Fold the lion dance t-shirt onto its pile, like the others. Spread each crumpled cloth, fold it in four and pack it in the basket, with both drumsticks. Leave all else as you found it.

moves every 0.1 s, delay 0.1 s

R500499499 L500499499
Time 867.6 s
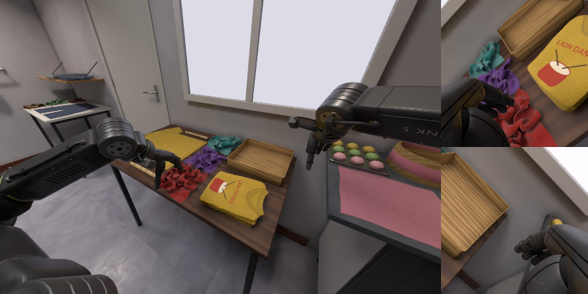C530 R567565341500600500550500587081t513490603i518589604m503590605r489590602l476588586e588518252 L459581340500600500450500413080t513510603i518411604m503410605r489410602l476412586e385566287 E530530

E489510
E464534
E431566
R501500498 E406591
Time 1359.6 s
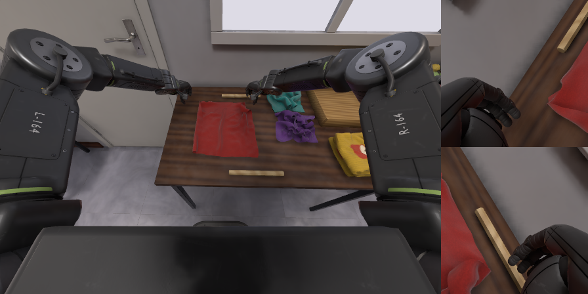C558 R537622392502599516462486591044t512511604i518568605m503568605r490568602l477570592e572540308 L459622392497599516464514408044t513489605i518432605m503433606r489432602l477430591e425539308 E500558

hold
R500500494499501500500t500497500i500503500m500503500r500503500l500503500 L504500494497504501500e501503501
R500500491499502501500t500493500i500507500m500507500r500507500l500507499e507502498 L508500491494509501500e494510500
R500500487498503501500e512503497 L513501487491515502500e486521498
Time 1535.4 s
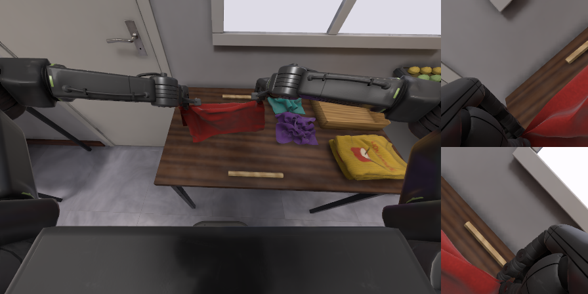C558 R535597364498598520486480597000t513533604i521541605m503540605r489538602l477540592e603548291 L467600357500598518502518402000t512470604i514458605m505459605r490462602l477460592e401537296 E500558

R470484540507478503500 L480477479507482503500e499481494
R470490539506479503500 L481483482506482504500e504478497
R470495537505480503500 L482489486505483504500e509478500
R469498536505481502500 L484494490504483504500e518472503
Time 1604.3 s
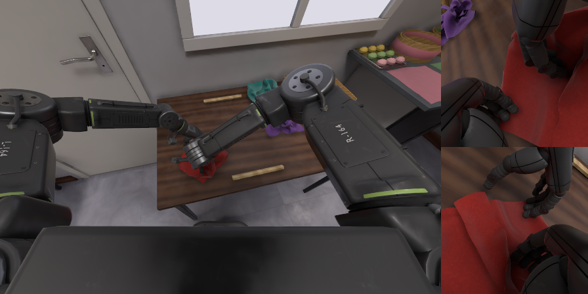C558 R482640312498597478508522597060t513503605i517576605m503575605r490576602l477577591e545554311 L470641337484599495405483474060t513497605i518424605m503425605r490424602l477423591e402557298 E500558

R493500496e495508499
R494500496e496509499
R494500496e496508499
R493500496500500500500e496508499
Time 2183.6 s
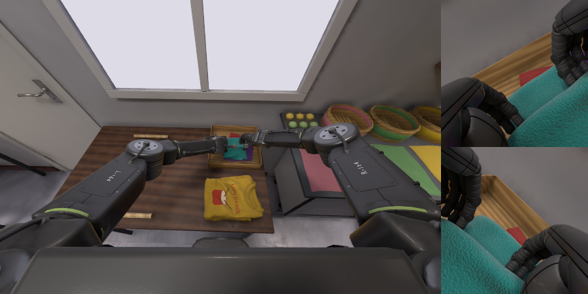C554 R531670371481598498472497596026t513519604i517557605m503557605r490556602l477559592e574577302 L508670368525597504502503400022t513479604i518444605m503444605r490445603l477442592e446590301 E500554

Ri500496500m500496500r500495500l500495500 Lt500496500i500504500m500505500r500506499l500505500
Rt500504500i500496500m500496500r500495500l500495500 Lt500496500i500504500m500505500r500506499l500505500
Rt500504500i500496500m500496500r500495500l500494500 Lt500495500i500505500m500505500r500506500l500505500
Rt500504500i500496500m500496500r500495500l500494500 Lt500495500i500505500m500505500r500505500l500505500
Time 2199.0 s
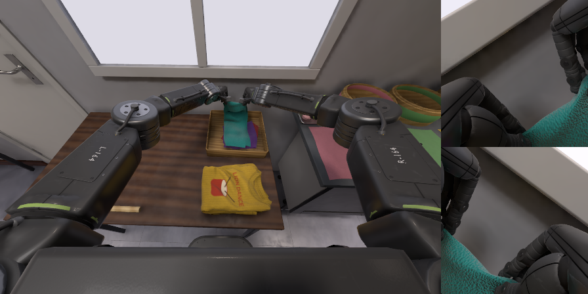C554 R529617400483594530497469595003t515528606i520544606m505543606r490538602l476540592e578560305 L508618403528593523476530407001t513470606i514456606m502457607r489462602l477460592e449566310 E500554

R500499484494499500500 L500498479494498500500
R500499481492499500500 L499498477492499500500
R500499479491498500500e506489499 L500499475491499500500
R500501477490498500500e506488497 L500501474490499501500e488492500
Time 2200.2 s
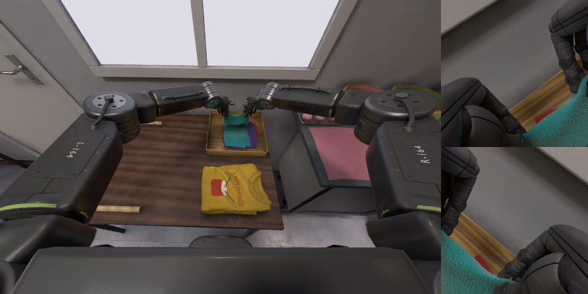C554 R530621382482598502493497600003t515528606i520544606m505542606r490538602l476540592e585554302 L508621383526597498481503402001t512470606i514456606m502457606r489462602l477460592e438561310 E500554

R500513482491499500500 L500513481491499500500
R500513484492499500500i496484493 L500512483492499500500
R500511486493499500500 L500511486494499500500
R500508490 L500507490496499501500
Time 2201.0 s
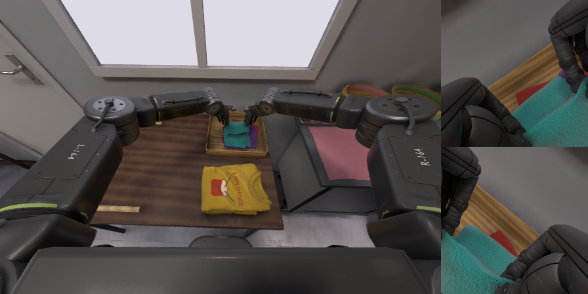C554 R530627374481597488492510599002t514528606i517544606m505542605r490538602l476540592e587556301 L509627374525596486483490402001t512470606i514457606m502457606r489462602l477460592e437563310 E500554

hold
hold
L499499499
L499500500
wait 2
L499499499
hold
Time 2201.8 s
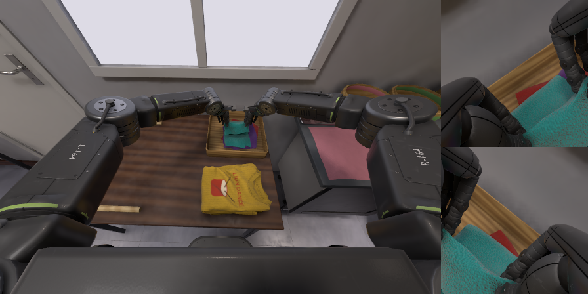C554 R530627374481597488492510599002t514528606i517544606m505542605r490538602l476540592e587556301 L509627375525596486483490402001t512470606i514457606m502457606r489462602l477460592e438563310 E500554

hold
R500495501502500500500 L499495502502500499500
R500491504504500500500 L499491505504500499500
R499487508506500500500 L499487509506501499500
R499486511508500500500e497495502 L498485512508501500500
R499485513509501500500e496493502 L498485515509501500500
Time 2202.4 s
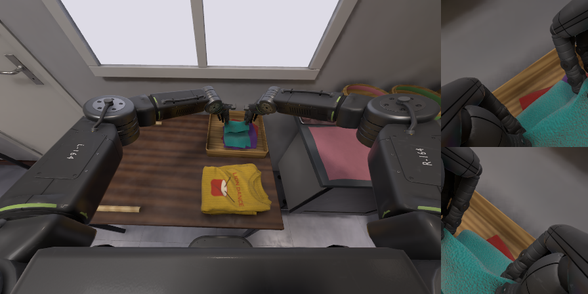C554 R530625376481598492491507599002t514528606i517544606m505542605r490538602l476540592e587556301 L509625377526596490482494402001t512470606i514456606m502457606r489462602l477460592e437562310 E500554

R499485515511501499500e496495502 L498485518510501500500
R499485517512502499500 L498485520511502499500
R499487519512502499500 L498486522512502499500
R499487522513502500500 L498487524513503499500
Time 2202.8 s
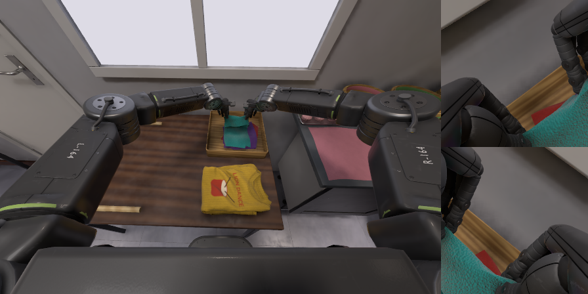C554 R530621381482598503493496600002t514528606i517544606m505542605r490538602l476540592e586554302 L508621383526597499481504402001t512470606i514456606m502457606r489462602l477460592e438561310 E500554

R498489523513503500500 L498490525514503499500
R499492524514503499500 L498493525514502499500
R498495524514503499500 L499496525514502499500
R498498524515502499500 L498498524514502499500e515509500
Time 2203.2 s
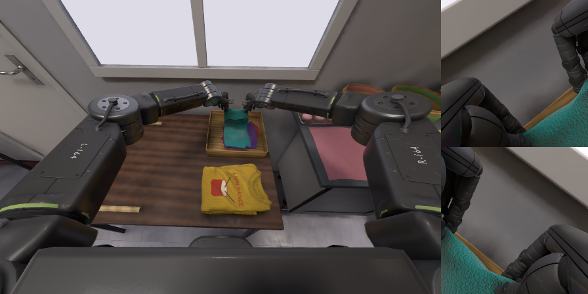C554 R530618389482597516495483598002t515529606i517545606m505542606r490538602l476540592e584556302 L508618391527596511478517404001t512470606i514456606m502457607r489462602l477460592e440562310 E500554

R499500523514502499500 L498500524514502499500e517510499
R499501522514501499500 L498500522514501499500e518511500
R499502520512501499500 L498501520513501499500
R499504517510501499500 L499504517510500499500
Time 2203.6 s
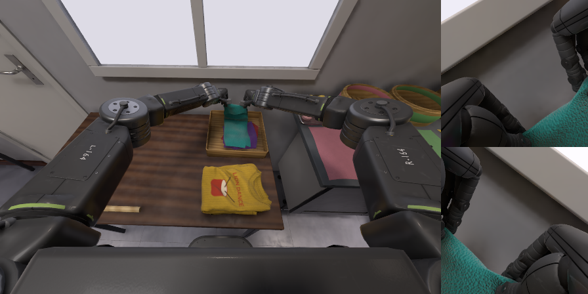C554 R530618397484594530496469595002t515529606i517545606m505542606r490538602l476540592e581560304 L508618399528593524477531408000t513469606i514456606m502457607r489462602l477460592e444564310 E500554

R499508514508501499500 L499508514508500499500
R498513511506501499500 L499513511506500499500
R499515509505500500500 L498514508505500499500
R499512505503500500500 L498512504
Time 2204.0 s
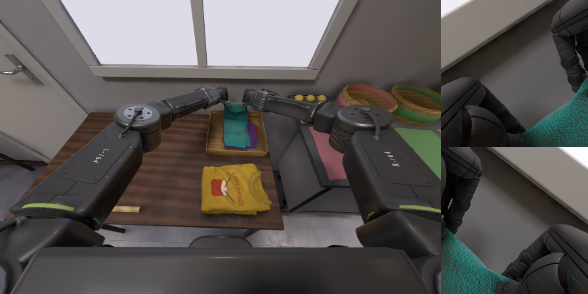C554 R530620402485591537497462592002t515529606i517545606m505542606r490538602l476540592e578565304 L508621405530590531477538411000t513469606i514456606m502457607r489462602l477460592e450568309 E500554

R500507502
R499503500
R499500499
hold
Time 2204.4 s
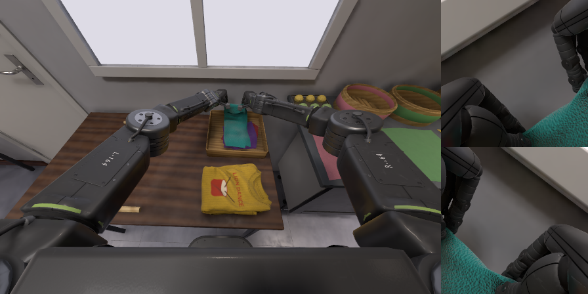C554 R529623403485591539497460592002t515529606i517545606m505542606r490538602l476540592e576568304 L508623406530590533477540411000t513469606i514456606m502457607r489462602l477460592e455571308 E500554

hold
L499498497
hold
R500499497 L499499495
R500499495498500500500 L499499493498499500500
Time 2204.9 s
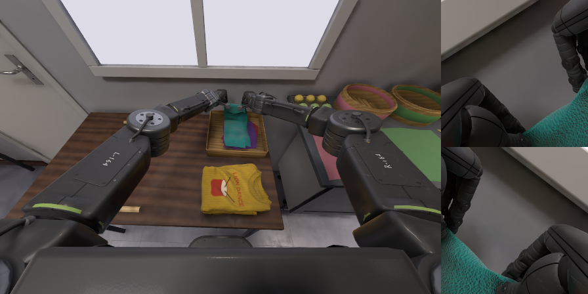C554 R529623404485591539497460592002t515529606i517545606m505542606r490538602l476540592e575568304 L508623406530590533477540411000t513469606i514456606m502457607r489462602l477460592e455571308 E500554

R500500493497500500500e499492502 L499499490497499501500
R500500491495500501500e500490502 L499499488495499501500
R501501489494500501500 L500499485494499501500
R501501488493499501500 L500500484493499501500
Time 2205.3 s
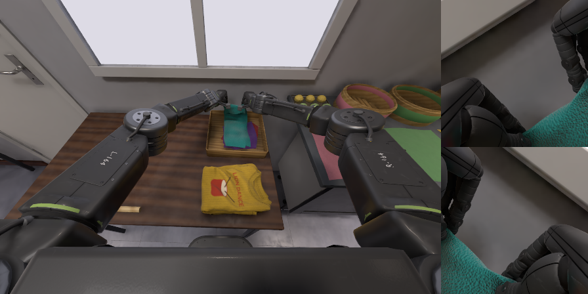C554 R529623402485592537497462592002t515529606i517545606m505542606r490538602l476540592e576567304 L508624405529591531477538410000t513469606i514456606m502457607r489462602l477460592e453570308 E500554

R501501487492499501500 L500500483493499501500
R501501486492499501500 L499500482492499501500
R501501484491499500500 L500500481491499501500
R500500483491499500500 L499500481491499501500
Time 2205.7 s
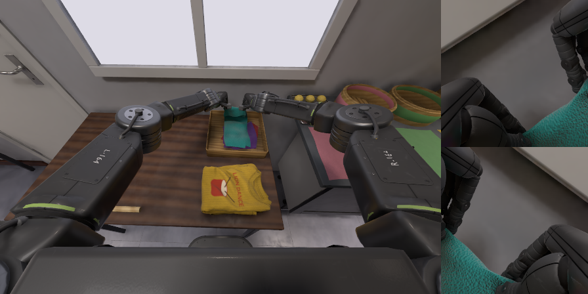C554 R530624399483594530496469595002t515529606i517545606m505542606r490538602l476540592e578564304 L508624401528593524478531407000t513469606i514456606m502457607r489462602l477460592e449568309 E500554

R501500483490499500500 L500500480490499501500
R501500483490499501500 L500500480490499501500
R501500483489499501500 L500500480490499501500e495491502
R500500482489499501500 L500500480489499500500
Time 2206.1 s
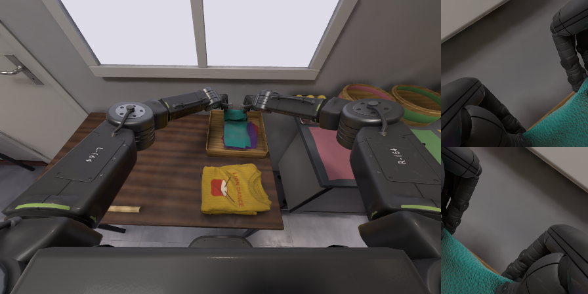C554 R530625394483596521496478598002t515529606i517545606m505542606r490538602l476540592e580560304 L508625396526595516479521405000t512469606i514456606m502457607r489462602l477460592e446566310 E500554

R500500481489499500500 L499501480489499500500
R500502480489499500500e501491501 L499502480489500500500
R500503480489499500500e501491500 L500503480489500501500
R501504481489500501500 L500503480489500501500
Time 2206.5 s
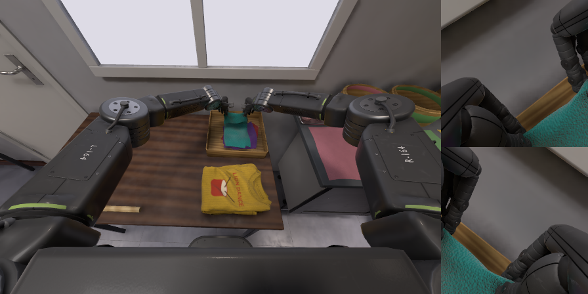C554 R530625389482598510495489599002t515529606i517545606m505542606r490538602l476540592e581557304 L508625390526596505480511403000t512470606i514456606m502457606r489462602l477460592e444564310 E500554

R501505480489500501500 L501504480488500501500
R501505480489500501500 L500505479488500500500
R500506479489500501500 L500506478489500500500
R500506479489499500500 L500506477489500500500
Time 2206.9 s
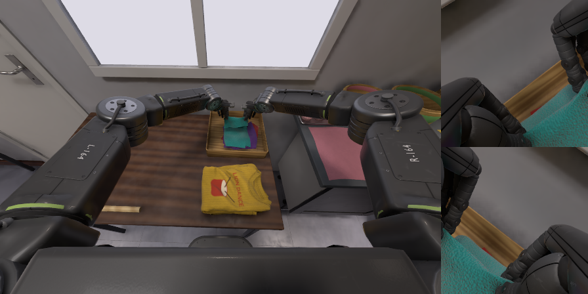C554 R530627383481598499495500600002t515529606i517544606m505542606r490538602l476540592e582556303 L508627384525597494480499402000t512470606i514456606m502457606r489462602l477460592e443563310 E500554

R500507479489499500500 L500507478490499501500
R500508480490498500500 L500508478490499501500
R500510482491499500500 L500510481491499501500
R500513484492499500500 L500513484492499500500
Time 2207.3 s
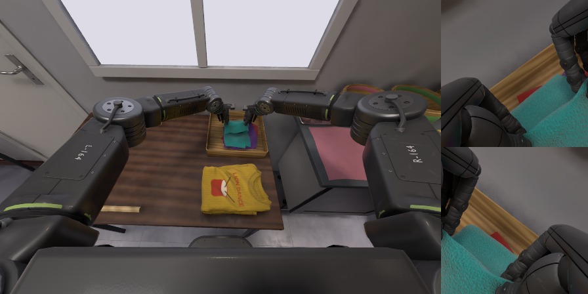C554 R530629377480597488494511599002t514528606i517544606m505542605r490538602l476540592e584556303 L508629377524596484481488403000t512470606i514456606m502458606r489462602l477460592e441564310 E500554

R500515488493499500500 L500515487493499500500
R500516492 L500516491
R500516495497500500500 L499516494497500500500
R500514497 L499515497
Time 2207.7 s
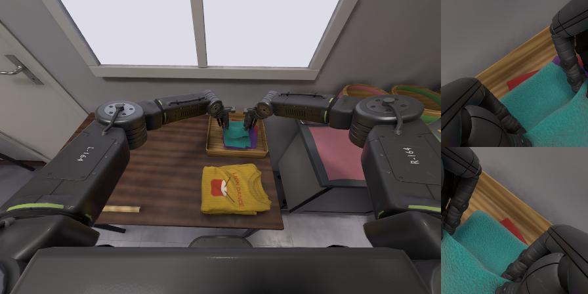C554 R530634373480596480493519598002t514528606i517544606m505542605r490538602l476540592e584558303 L509633373524594477482481404000t512470606i514457606m502458606r489462602l477460592e441566310 E500554

R500511498 L499511498
R500507498
hold
R499501499500500500500
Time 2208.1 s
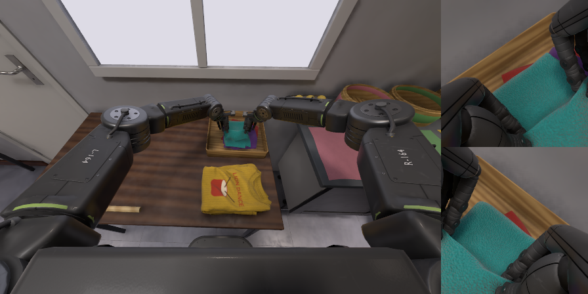C554 R531638372480596479493520598002t514528606i517544606m505542605r490538602l476540592e583560303 L509638373524594475481479404000t512470606i514457606m502458606r489462602l477460592e442569309 E500554

hold
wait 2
R500499498
R500498498
R500496498498500500500 L499497499499500500500
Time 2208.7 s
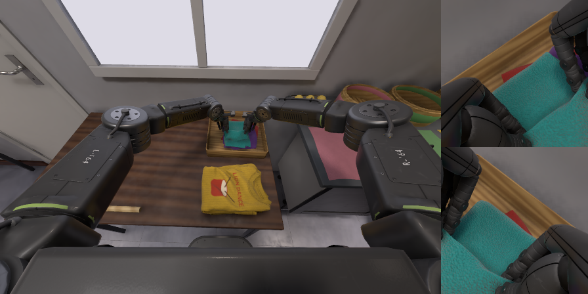C554 R530638372480596479493520598002t514528606i517544606m505542605r490538602l476540592e583561303 L509638373524594475481480404000t512470606i514457606m502458606r489462602l477460592e443569309 E500554

R500493499497500500500e496497502 L499494500497500500500
R500491500495500500500e494497503 L499491500495500500500
R500489500494500500500e493496503 L499490501494500500500e511496501
R500489499493500500500 L500490500493500500500
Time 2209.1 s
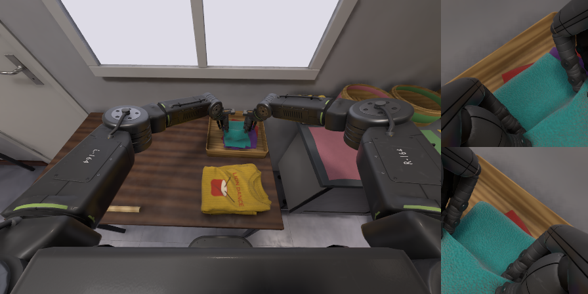C554 R531636372480595476493523597002t514528606i517544606m505542605r490538602l476540592e582560303 L508636373524593472481476405000t512470606i514457606m502458606r489462602l477460592e443569309 E500554

R500490499492500501500 L500491500493500500500
R500492499492500501500 L500492499492500501500
R500494498492500501500 L499494498492500501500
R500496497492500500500 L499495498492500500500
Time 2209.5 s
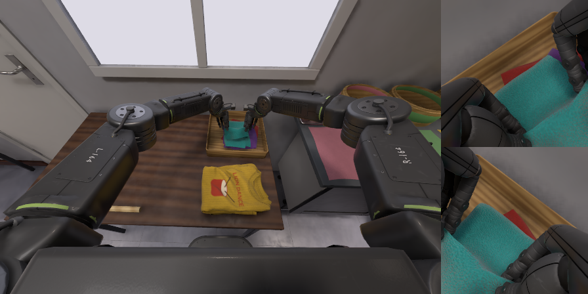C554 R531634372479593468493531595002t514528606i517544606m505542605r490538602l476540592e581559304 L509634373524591465482469407000t512470606i514457606m502458606r489462602l477460592e447567309 E500554

R499496497492500500500 L499496497493500500500
R499497497493500500500 L499497496494500500500
R499497497494500500500 L499498496495500500500
L499498496496500500500
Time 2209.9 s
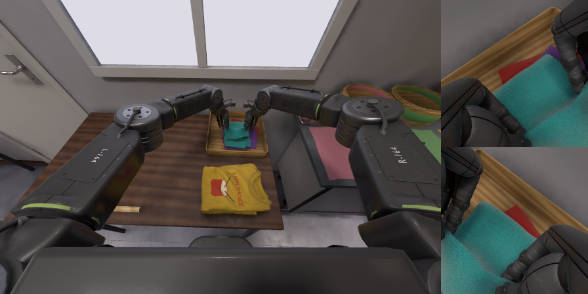C554 R531633371479590461493538592002t514528606i517544606m505541605r490538602l476540592e578560305 L508633373524588459482462409000t512470606i514457605m502458606r489462602l477460592e451568309 E500554

hold
L499499498
L499499498
hold
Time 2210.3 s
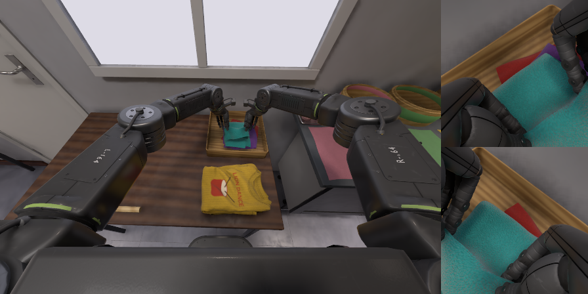C554 R530633371479589459493541591002t514528606i517544606m505541605r490538602l476540592e577560305 L509633372524587456482460410000t512470606i514457605m502458606r489462602l477460592e452568309 E500554

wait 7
R500501497499500500500 L499501496
R500504495 L499503494499500500500
R500507494 L499506493
R500509494499499500500 L498508493
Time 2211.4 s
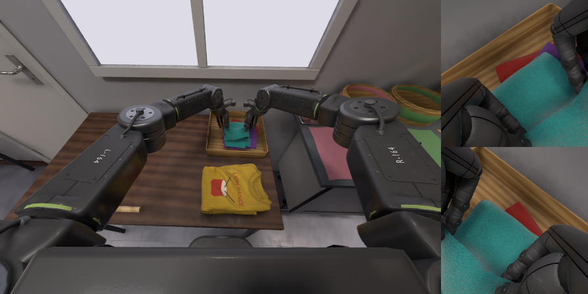C554 R531633371479588458493541591002t514528606i517544606m505541605r490538602l476540592e577561305 L509633372523587456482459411000t512470606i514457605m502458606r489462602l477460592e452568309 E500554

R500511496 L499510495499500500500
R500511498 L499511496
R499511499 L499510498
R499509500 L499508499
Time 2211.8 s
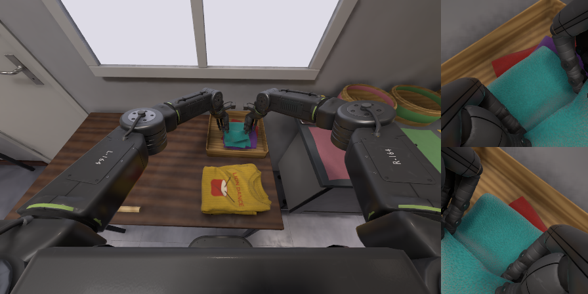C554 R531637370479588457492542590002t514528606i517544606m505541605r490538602l476540592e577562305 L509637371523586455482458411000t512470606i514457605m502458606r489462602l477460592e453570309 E500554

L499505499
hold
hold
hold
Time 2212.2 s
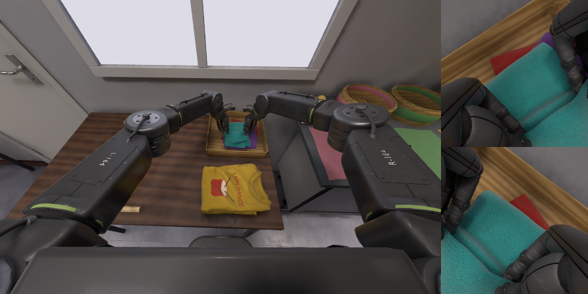C554 R530639370479588457492542590002t514528606i517544606m505541605r490538602l476540592e576564305 L509639371523586455482458411000t512470606i514457605m502458606r489462602l477460592e455572308 E500554

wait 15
R500495498 L499495498501500500500
R500491498501501500500 L499490498502500500500
R500487498503501499500 L498486497503500500500
R500484497504501499500 L499484496504500500500
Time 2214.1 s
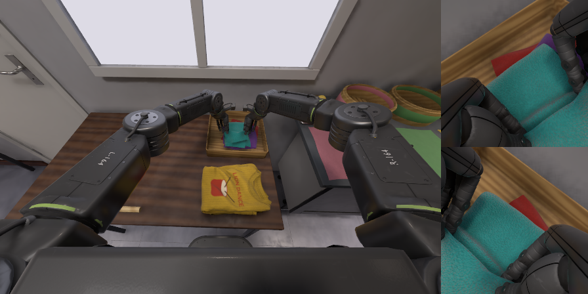C554 R530637370479588458492541591002t514528606i517544606m505541605r490538602l476540592e576564305 L509637371523587456482459411000t512470606i514457605m502458606r489462602l477460592e454571308 E500554

R500484495505501499500e510486498 L499483494505500500500
R500483492506500500500e513483497 L499484492506500500500
R500486488507500500500e516483495 L498486488507500500500
R500488484508500500500 L499488484508500499500
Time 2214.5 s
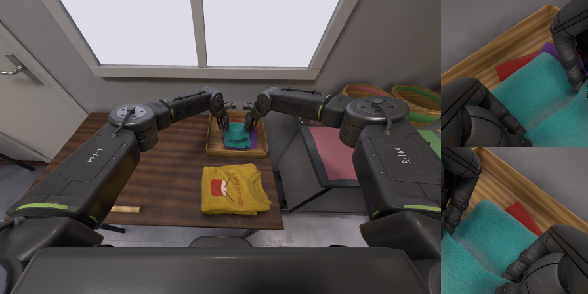C554 R531633369479591463493536593002t514528606i517544606m505541605r490538602l476540592e580559304 L509633370523589461482464408000t512470606i514457605m502458606r489462602l477460592e447568309 E500554

R500493481508500499500 L499493481509501499500e473486501
R499497480509500500500 L499497480509501499500
R499503482508500500500 L499504481508500499500
R500509485508500500500 L499509484507500499500
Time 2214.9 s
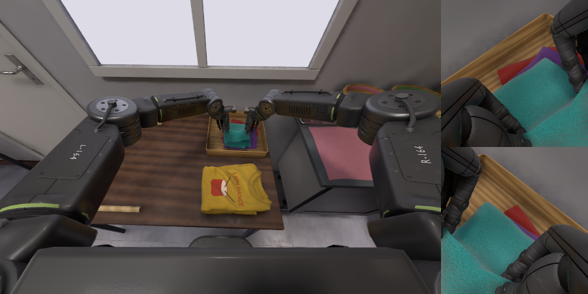C554 R531631365480594472493527596002t515528606i517544606m505542605r490538602l476540592e586554302 L509631366524592469481473405000t512470606i514457606m502458606r489462602l477460592e438563310 E500554

R500514490507500500500 L499514490507500499500
R500516494507500500500 L499516495507500500500
R499515499507500500500 L499515499507500500500
R499513502507500500500 L499513503507500500500
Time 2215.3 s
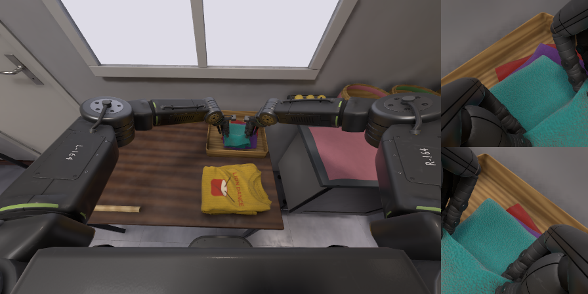C554 R531635362480596479493520598002t515529606i517544606m505542605r490538602l476540592e589555300 L508635363524594476481481404000t512470606i514457606m502458606r489462602l477460592e435563310 E500554

R499510505507500499500 L499509505507501499500
R499507506507500499500 L499507506507501499500
R499504507506500500500 L499504506506500499500
R499502506506500500500 L499503506505500500500
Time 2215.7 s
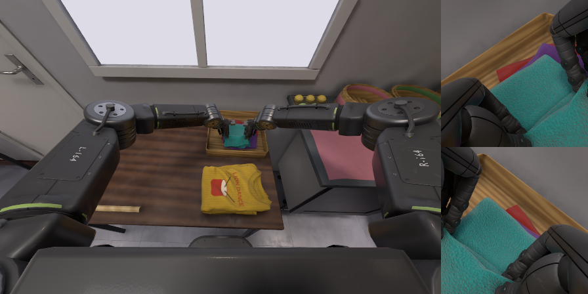C554 R531638364481597486494513599002t515529606i517544606m505542606r490538602l476540592e589557300 L508638365525595483481487403000t512470606i514457606m502458606r489462602l477460592e435565309 E500554

R500501504 L499501504504500500500
hold
hold
hold
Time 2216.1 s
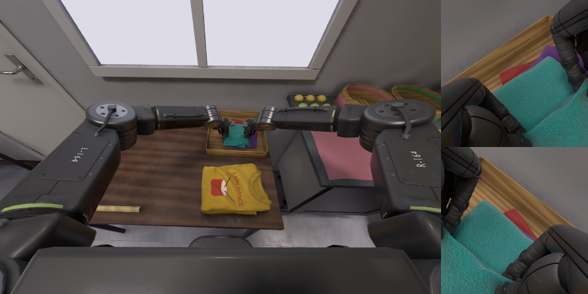C554 R530639366481598490493509599002t515529606i517544606m505542606r490538602l476540592e589559300 L508639367525596486481491402000t512470606i514457606m502458606r489462602l477460592e435566309 E500554

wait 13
Rt500526489i499484493m499493496r500501500 L499500499500499500500t503473489i502514495m502507496r500499500l500499500
R500499500501499500500t499513494i500496498m499503499r499510501l498508501 L499500500t502487495i502505498m501497499r499492501l498494501
R500499501502499500500t498493499i501513501m499515501r498523502l498519502e498498501 L499499501501499500500t500508499i502485501m500480501r498478502l497480502
Rt498481499i500522499m500524500r498528500l501528500 L500498501502500500500t499520498i502477500m500478500r499472501l499475500
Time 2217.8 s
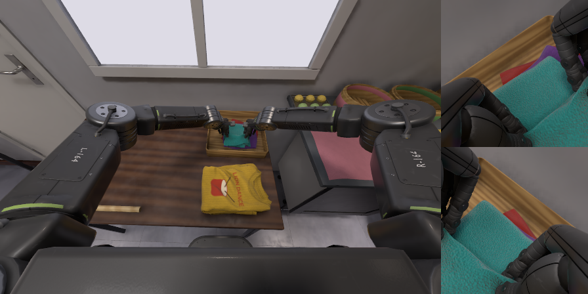C554 R531639366481598490493509599003t515529606i518546606m503543606r490541603l476542592e589559300 L508639367525596487481491402001t513470606i516456606m503456606r489460602l477458592e435566309 E500554

R500498501503500500500t498479499i500521498m500522499r500521499 L500498501503500500500t499523498i502476498m501478499r501481500
R499497501503500500500t499485499r502510498 L500498501504500500500t500516499i501485498m501489498r502493498l501490499
R500497501504500500500t500495499i500505499r502504499l501505499 L499497501t500506500i500494499r501495498l502493499
R499496502t500499500m500501500l500502499 L499496501504500499500
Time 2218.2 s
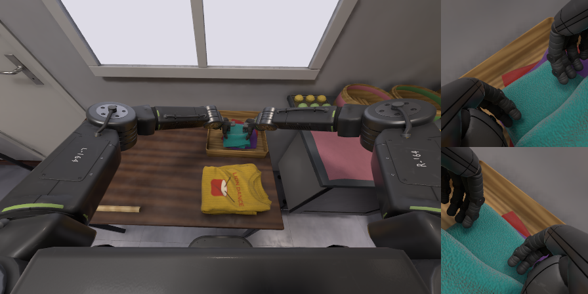C554 R531639367481598492493506600045t513511604i518568605m503568605r489568603l477569593e589558300 L508639368525596489481494402044t513490604i518432605m504432606r489435603l475434593e435566309 E500554

R500495502504500500500 L499495501t500499500
R499494501 L499494501504500499500r500499500
R499492500504500499500 L499492501503500500500
R499490500 L500490500503500500500e500493501
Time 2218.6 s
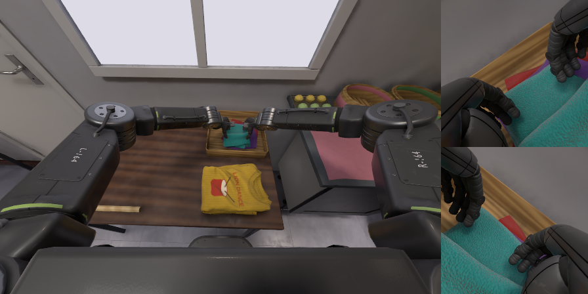C554 R531638368481598496493503600047t513509604i518569605m503569605r490569602l477571592e590558300 L508638369525596492481497402046t513490604i518431605m504431605r489431602l477430592e434566309 E500554

R499487500 L500487500
R500485501 L500485501502500500500
R500485503501500500500 L499484504
R500486506 L499485507
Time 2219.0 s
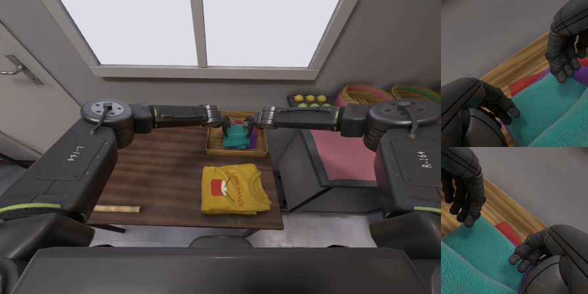C554 R531635368481598498493500600047t513509604i518569605m503569605r490569602l477571592e590557299 L508635369525597495481499402046t513490604i518431605m504431605r489431602l477429592e434564309 E500554

R499488512 L499488511
R499490517 L500491516
R499494522 L499494521
R499497525 L499496525
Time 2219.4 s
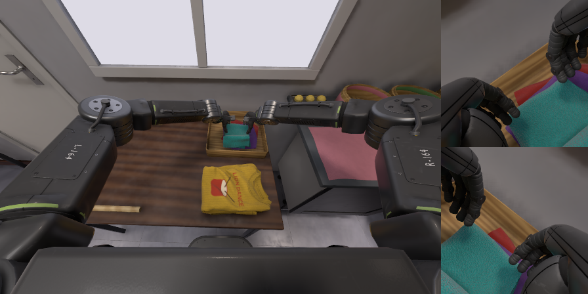C554 R531631371481598499493500600047t513509604i518569605m503569605r490569602l477571592e589555300 L508631372525597495481500402046t513490604i518431605m504431605r489431602l477429592e435562310 E500554

R499499526e478502511 L499499526
R499501525 L500501525
R499503522 L499504522
R500504518 L499505518
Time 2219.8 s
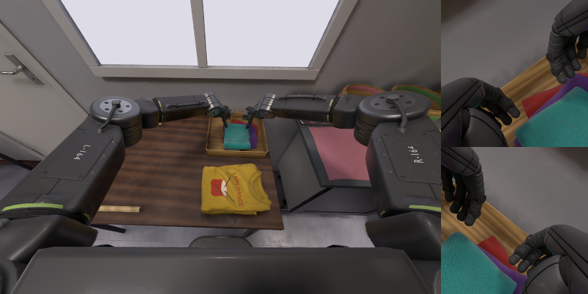C554 R531630379481598498492500600047t513509604i518569605m503569605r490569602l477571592e584555303 L508630380525597495481500402046t513490604i518431605m504431605r489431602l477429592e440564310 E500554

R499503511
hold
L499500501
hold
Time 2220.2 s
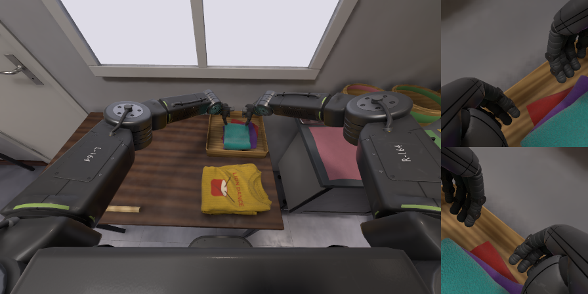C554 R531631384481598499493500600047t513509604i518569605m503569605r490569602l477571592e580557304 L508632385525597495481500402046t513490604i518431605m504431605r489431602l477429592e445566309 E500554

hold
hold
R500504499 L500503498
R500508498501501500500 L500507498501500500500
R500513498502501500500 L500513497502501500500
